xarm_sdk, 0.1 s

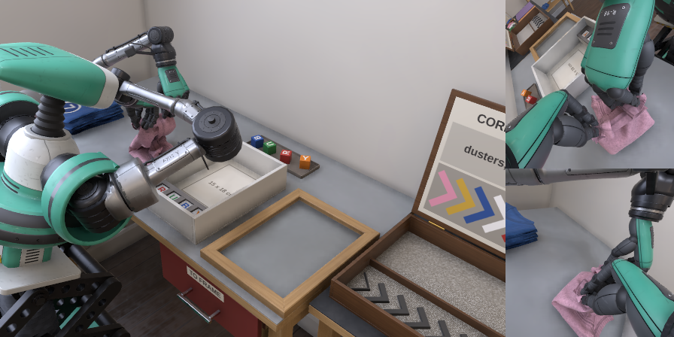R 420 98 128, 2 21 -98, 96 28 8, 0, tips 14 41 125, 22 52 126, 3 50 125, -12 47 122, -28 49 109. L 511 93 128, -5 25 -97, 14 96 24, 0, tips 16 -39 125, 21 -52 126, 5 -50 124, -13 -47 121, -28 -49 109. Base. Camera -276 -1080 873, 58 59 -56, 72 -69 2
right.set_servo_cartesian([419.6, 97.7, 128.0, 175.2, -11.0, 107.3])
right.set_gripper_position(0)
right.move_thumb(14.3, 41.2, 124.8)
right.move_index(22.3, 51.6, 126.1)
right.move_middle(3.4, 50.3, 125.0)
right.move_ring(-12.4, 46.9, 121.7)
right.move_little(-27.9, 48.6, 108.8)
left.set_servo_cartesian([511.2, 93.0, 127.9, 166.0, -4.9, 173.0])
left.set_gripper_position(0)
left.move_thumb(15.7, -39.2, 125.4)
left.move_index(21.2, -52.2, 126.2)
left.move_middle(4.8, -50.2, 124.2)
left.move_ring(-12.7, -46.7, 121.3)
left.move_little(-28.0, -49.3, 109.3)
base.move(0.0, 0.0, 0.0)

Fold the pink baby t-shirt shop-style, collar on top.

right.set_servo_cartesian([417.8, 85.0, 121.6, 175.7, -11.3, 106.5])
right.move_thumb(20.5, 81.1, 101.4)
right.move_index(17.9, 26.2, 113.0)
right.move_middle(4.9, 40.1, 119.3)
right.move_ring(-12.4, 46.8, 121.7)
right.move_little(-27.7, 48.5, 108.7)
left.set_servo_cartesian([509.2, 80.5, 121.5, 165.5, -4.9, 173.6])
left.move_thumb(20.8, -81.2, 101.8)
left.move_index(18.6, -27.0, 114.2)
left.move_middle(5.0, -41.6, 119.4)
left.move_ring(-12.6, -46.4, 122.0)
left.move_little(-28.0, -49.2, 109.3)
base.move(0.2, -0.1, 0.0)
